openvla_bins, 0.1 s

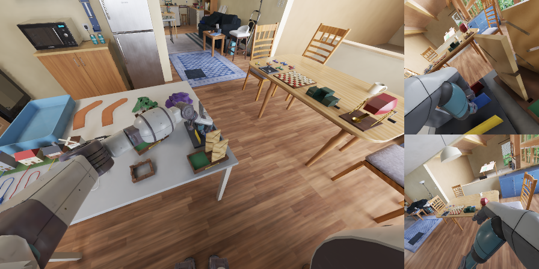R 570 -108 262, -37 -11 92, 90 -29 32, 119, tips 21 -14 152, 30 130 154, 6 130 155. L 23 -16 906, 2 59 81, -93 30 -20, 0, tips 22 -46 153, 29 -66 155, 6 -67 154. Base. Head -4 48. Camera 731, 0 -66 -75

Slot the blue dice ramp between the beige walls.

128 128 128 128 128 128 255 128 128 128 128 128 128 128 128 128 129 122 122 126 125 131 0 128 128 128 128 128 128 128 128 128 128 128 128 128 128
